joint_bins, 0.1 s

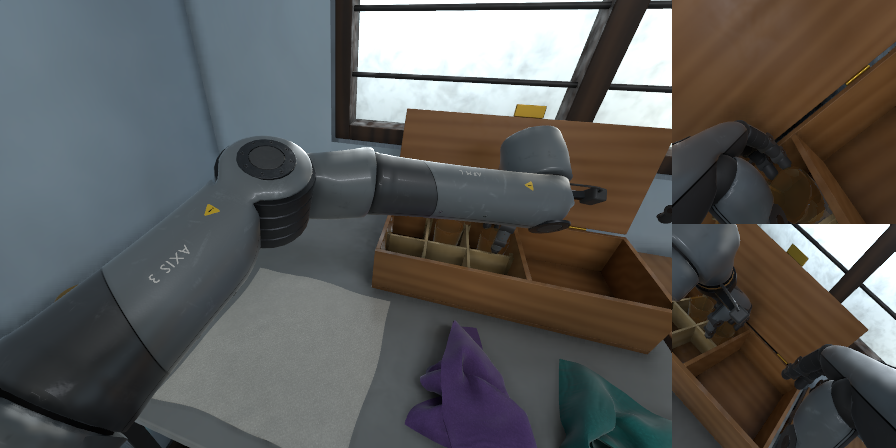R joints 74 103 -51 99 -75 72 -171, 529 -320 227, -1 0 -100, 99 17 -1, 96, tips 17 -13 122, 29 106 123, 6 107 125, -18 107 121. L joints 104 19 -89 68 72 -68 75, 679 -134 92, 0 1 -100, -100 4 0, 59, tips 17 -9 124, 27 -84 125, 6 -85 125, -13 -41 62. Torso joints 446. Base. Head 17 34. Camera 135 26 439, 79 24 -56, 30 -96 0

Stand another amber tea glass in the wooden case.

128 128 128 128 128 128 128 255 128 128 128 128 128 128 128 128 128 128 128 128 129 129 129 128 129 127 127 156 128 128 128 128 128 128 128 128 128 128 128 128 128 128 128 128 128 128
